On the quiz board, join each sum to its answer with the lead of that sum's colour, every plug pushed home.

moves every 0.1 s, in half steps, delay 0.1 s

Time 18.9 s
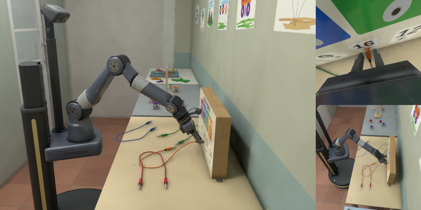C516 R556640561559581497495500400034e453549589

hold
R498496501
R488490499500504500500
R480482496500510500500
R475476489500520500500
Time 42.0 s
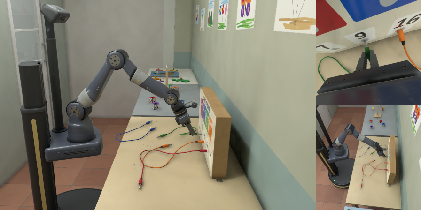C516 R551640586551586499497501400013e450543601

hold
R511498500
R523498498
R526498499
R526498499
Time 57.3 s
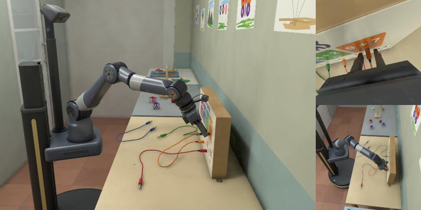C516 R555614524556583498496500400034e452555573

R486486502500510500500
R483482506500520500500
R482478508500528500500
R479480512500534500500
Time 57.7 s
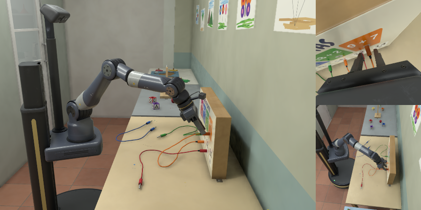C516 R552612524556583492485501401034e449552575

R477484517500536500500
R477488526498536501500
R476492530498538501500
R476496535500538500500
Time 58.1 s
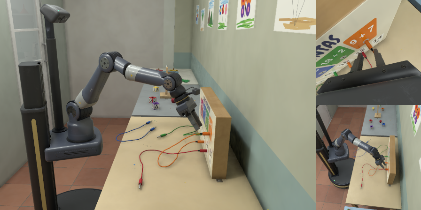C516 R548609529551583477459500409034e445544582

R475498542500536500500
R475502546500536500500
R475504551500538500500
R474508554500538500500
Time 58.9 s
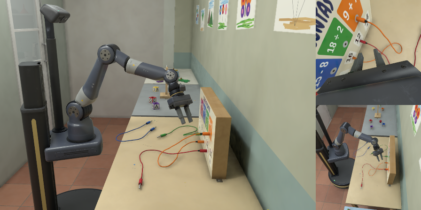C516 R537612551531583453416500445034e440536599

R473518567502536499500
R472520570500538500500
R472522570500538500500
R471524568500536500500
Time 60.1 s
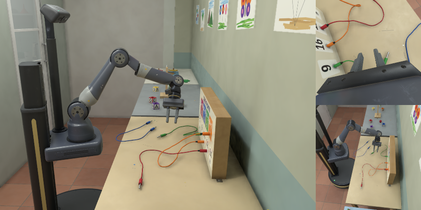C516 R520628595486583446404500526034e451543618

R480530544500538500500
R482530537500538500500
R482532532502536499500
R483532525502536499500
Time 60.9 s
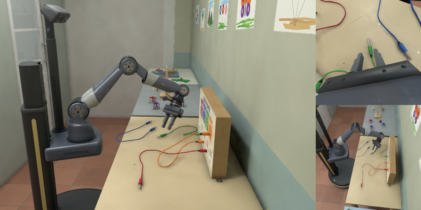C516 R514642609460583461431500572034e461554622

R497510499500508500500
hold
hold
hold
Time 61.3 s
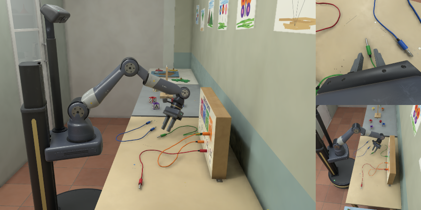C516 R513645609458583464435500576034e463555621

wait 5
R498498496
hold
hold
R497500499
R494506496
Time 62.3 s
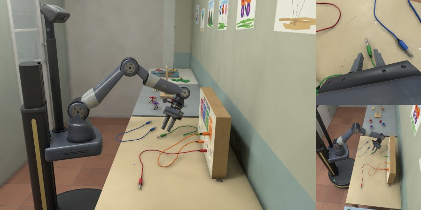C516 R513644609458583464435500576034e463555621

R490514493
R487524491502502499500
R486530489
R490524492
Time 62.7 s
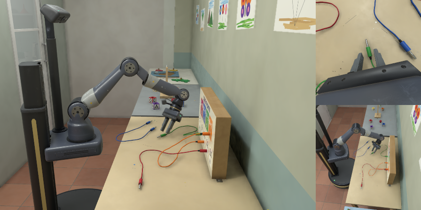C516 R512648607458583464435500576034e463555620

R494512496
R497504497
hold
hold
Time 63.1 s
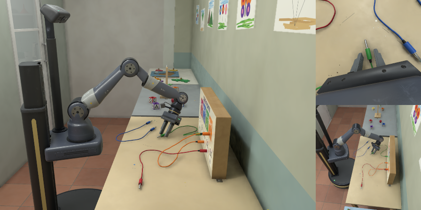C516 R511651606458584465436500576034e464556620

hold
hold
R500498500500500500466
hold
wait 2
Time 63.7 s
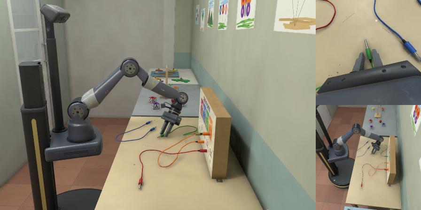C516 R511651606458583465436500577021e464556620

hold
hold
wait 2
R497490499500494500500
R498482496500490500500
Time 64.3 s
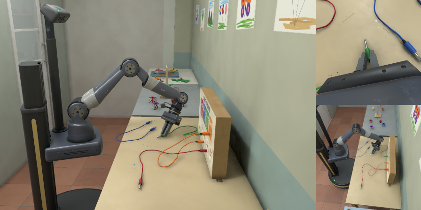C516 R511651606458583465436500576013e464556620

R501472493500482500500
R504466489500472500500
R505460487500466500500
R505460482500464500500
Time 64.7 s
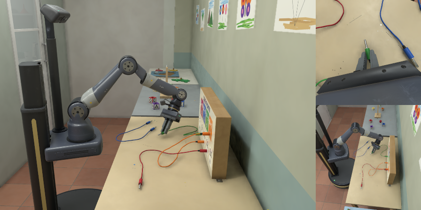C516 R511646605463583459426500567013e460552620

R507462477500464500500
R510464474500464500500
R513464470500464500500
R511466466499464498500
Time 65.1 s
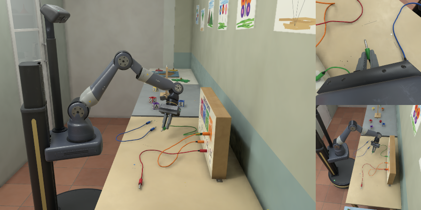C516 R513638600476583451410499544013e454546620

R512468464499464498500
R516468462500464500500
R517470459500464500500
R516472458500462500500
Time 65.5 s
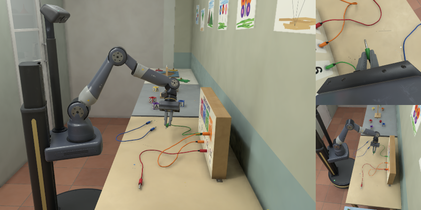C516 R517631593490584446401500517013e448540617

R516474458500464500500
R517476455499464498500
R518476452499464498500
R517478455500464500500
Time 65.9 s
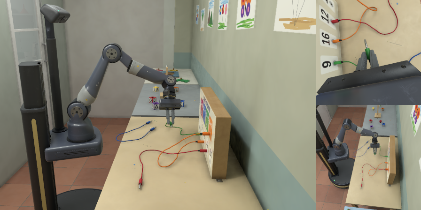C516 R521625583507583445401500489013e441536613

R519478454500464500500
R519480454500464500500
R519482454500464500500
R521482455500462500500
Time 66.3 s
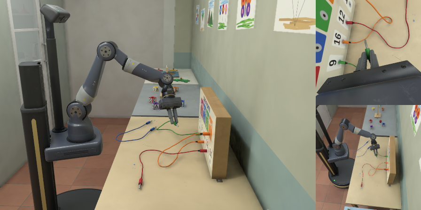C516 R525621573521583449408500462013e436533609

R520482458500462500500
R519484459500464500500
R519486460500464500500
R520488462500462500500
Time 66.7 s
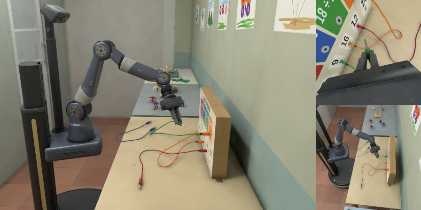C516 R530617563535583457422500438013e433532604

R520490467500462500500
R519490469500464500500
R520490471500464500500
R520492476500462500500
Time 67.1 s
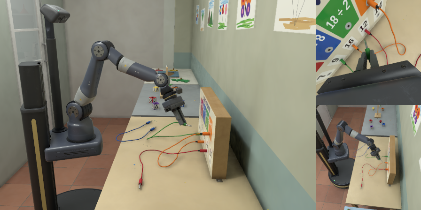C516 R534615555545583468442500418013e433532599

R521494479499462498500
R519496483499462498500
R518498487500462500500
R520498491500464500500
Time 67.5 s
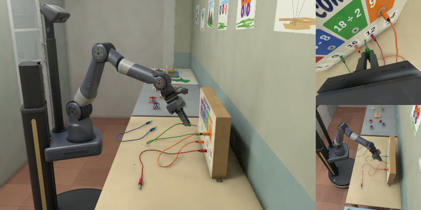C516 R539614550553583482467501405013e435534593

R520500495500468500500
R517500499500472500500
R512502501500482500500
R505502502500490500500
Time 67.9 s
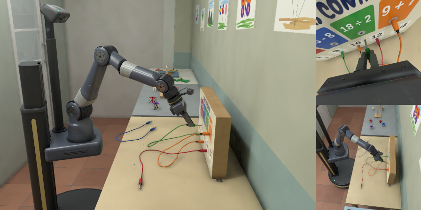C516 R543614549555583496491501400013e439538589

R503500501
hold
R498498501
hold
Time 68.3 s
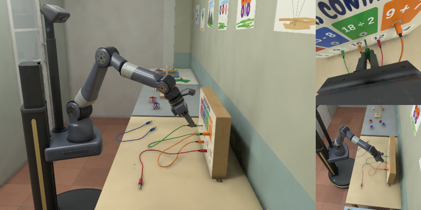C516 R544614549555583498496501400013e440539588

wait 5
R510498502
R521498502499498498500
R522498501
R515498500
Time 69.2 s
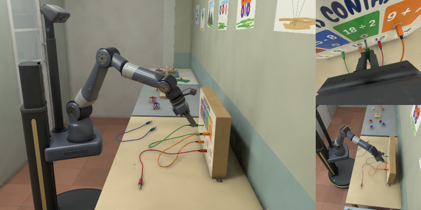C516 R547614549556583498496500400013e441540588

R513498499
R513498499
R507498501
R501498502
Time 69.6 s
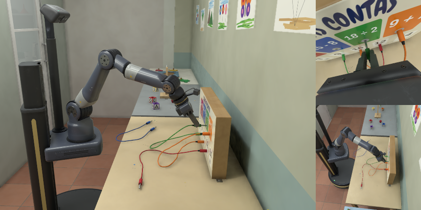C516 R550614549556583498497500400013e444542587

hold
hold
hold
R512498501
R522498501
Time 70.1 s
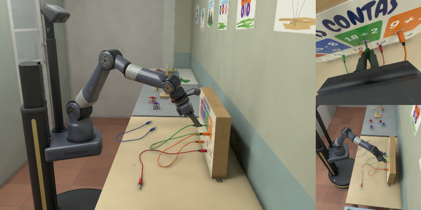C516 R551614549556583498496500400013e444542587

R527498501
R527498501
R527498501
R531500501
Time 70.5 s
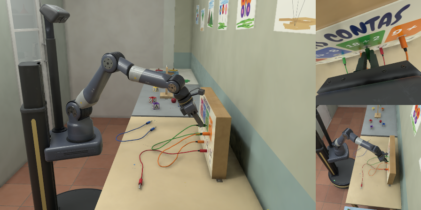C516 R555614549555584499497500400013e448545586

R531500501
R527498501
R529498500
R527498501
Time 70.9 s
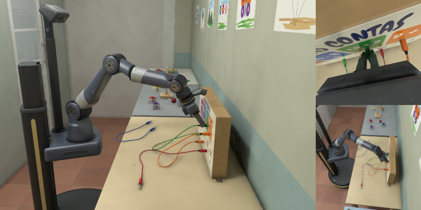C516 R556614549554584499496501400013e450547585

R518498501
R507498501
R499498503
R495498502
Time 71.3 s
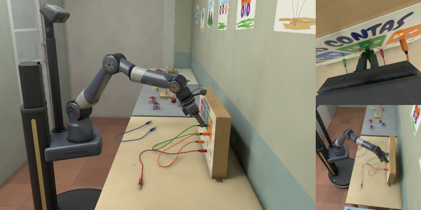C516 R556614549555584498496500400013e449546586

R493498503
hold
hold
hold
hold
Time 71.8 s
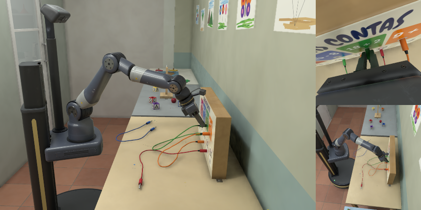C516 R556614549556583498496500400013e448545586

R496498502500500500500
hold
hold
hold
R498498501
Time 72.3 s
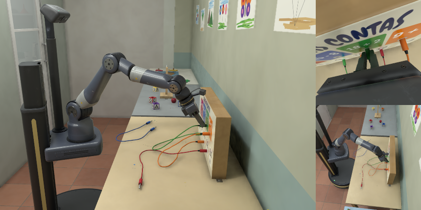C516 R556614549556583498496500400013e448545586

hold
hold
hold
R498498501500500500522
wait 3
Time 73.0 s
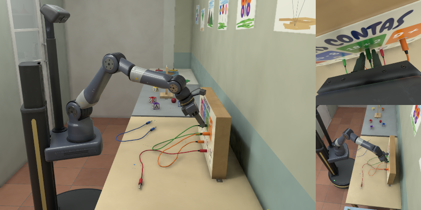C516 R556614549556583498496500400027e449546586

hold
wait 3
R496496500
R488488503500496500500
R478480510502490499500
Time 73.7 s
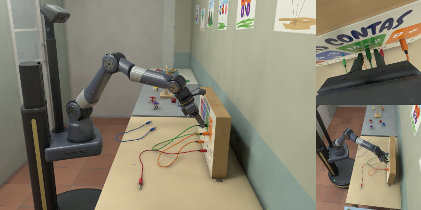C516 R556614549555583498497500400035e448545586

R465474520502480499500
R452474535500474500500
R439484554500470500500
R431494571500468500500
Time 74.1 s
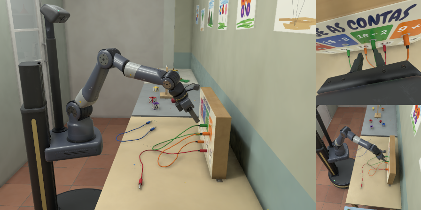C516 R548609555555583507512500401035e442540587

R429504581500468500500
R430512582500470500500
R433520581501474502500
R434524583501476502500
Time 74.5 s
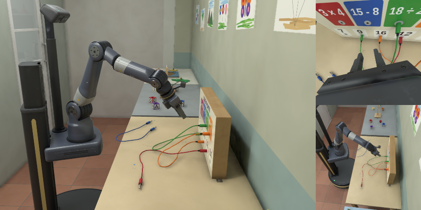C516 R533610572553583519535500406035e431532594

R436526582501476502500
R438528581500478500500
R438532581500478500500
R439532578501478502500
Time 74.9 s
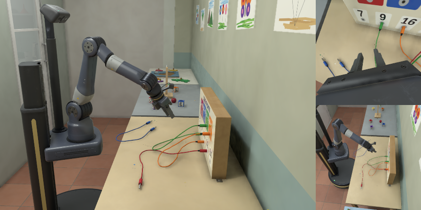C516 R519617590548583528550500414035e421527601

R441536577501476502500
R441540579500476500500
R441544579500474500500
R445546573501474502500
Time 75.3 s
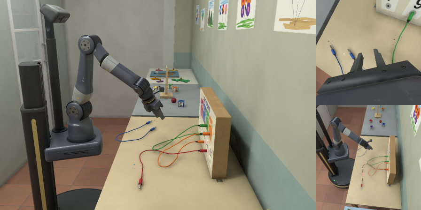C516 R506625608542583536565500424035e415525605

R449556571501470502500
R455560564500468500500
R468558550500470500500
R481546531500476500500
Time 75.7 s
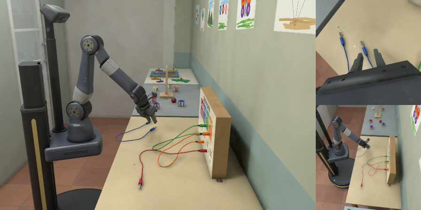C516 R495637623533584544580500440035e418526607

R491532515500484500500
R498518505500492500500
R501508502
R500502500
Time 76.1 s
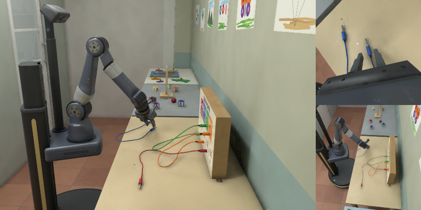C516 R494644626528584547586500449035e424528607

hold
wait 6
R503506501
R505516506500498500500
R507526510
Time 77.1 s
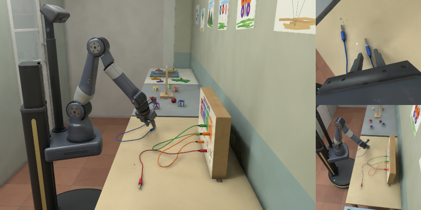C516 R494645626528584547586500449035e425528607

R508530512
R506522508
R502512505500498500500
R501506502
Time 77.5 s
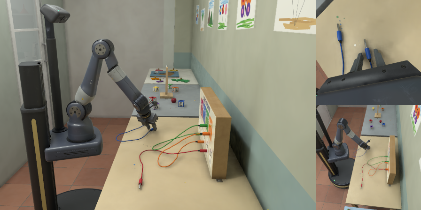C516 R496651629527584547587500450035e431531607

hold
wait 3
R499500498500500500466
hold
R498500501
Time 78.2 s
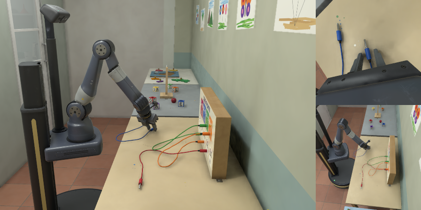C516 R496651629527584547587500450031e432531607

hold
hold
hold
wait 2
R500488500500504500500
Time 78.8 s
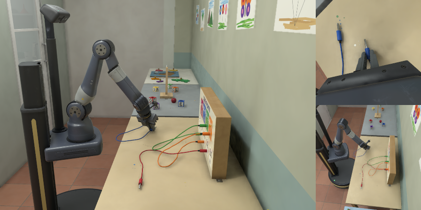C516 R496651629527584547587500450013e432531607

R504472498500508500500
R509454496500518500500
R516438493500526500500
R529434487500532500500
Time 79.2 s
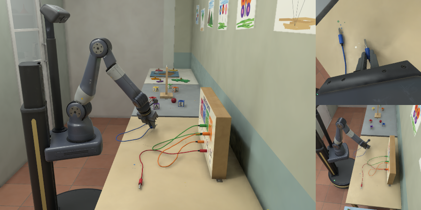C516 R497645628530584545583500444013e427529608

R543436483500534500500
R553446481500536500500
R560458477500536500500
R567470474500536500500
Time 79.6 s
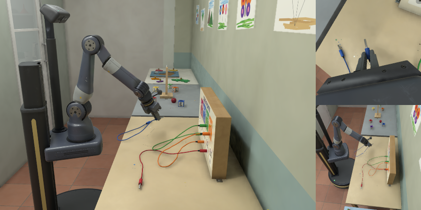C516 R505632625541584536566500425013e418526610

R574480473500538500500
R574492473500538500500
R574502473500536500500
R572512474500536500500
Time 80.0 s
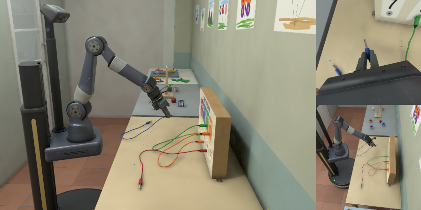C516 R521627619549584523543500410013e424527610

R570522475499536498500
R567530478499536498500
R560536482502536499500
R549536487502532499500
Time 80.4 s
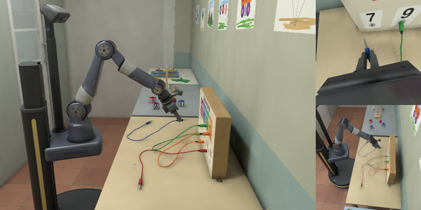C516 R537632614553584509517500401013e436533611

R539532489499526498500
R526524495499518498500
R513512499500510500500
R504504498
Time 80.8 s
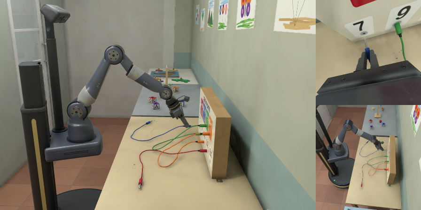C516 R546640612555584499498501400013e446539612

hold
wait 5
R497498499
hold
hold
